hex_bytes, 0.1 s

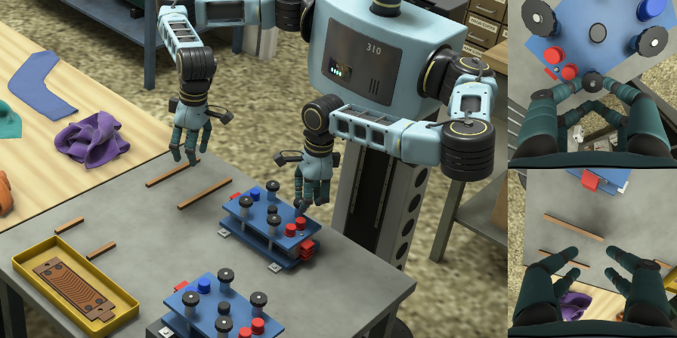R -52 981 1421, 0 100 0, -34 0 -94, 37, tips 18 -27 131, 19 27 131, -19 27 131, -19 -27 131. L 211 1017 1321, 0 100 0, -17 0 99, 21, tips 19 19 129, 19 -18 131, -19 -4 126, -19 5 126. Base. Camera 1125, 5 58 81, 100 -9 0

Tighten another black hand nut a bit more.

800800800800800800AA58008008008008008008008008008008008008017F98008117EE80FF24800800800800800800800800800800800800800800800
